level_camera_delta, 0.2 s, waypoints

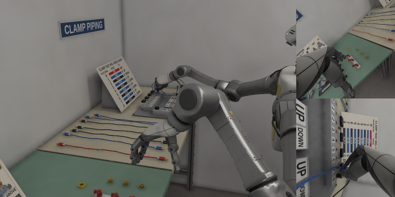R 62 532 1788, -24 67 70, -96 -6 -27, 0, tips 17 39 134, 17 62 135, 7 49 67, -11 47 60. L 24 417 679, 0 100 0, 89 0 -45, 104, tips 9 10 133, 25 -112 135, 7 -113 135, -11 -113 131. Base. Camera 1469, 0 32 95, 100 1 0

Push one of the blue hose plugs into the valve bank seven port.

R495501501501500500499t503517494i503485494m500500500r500500500 L500500500500500500500 B500500500
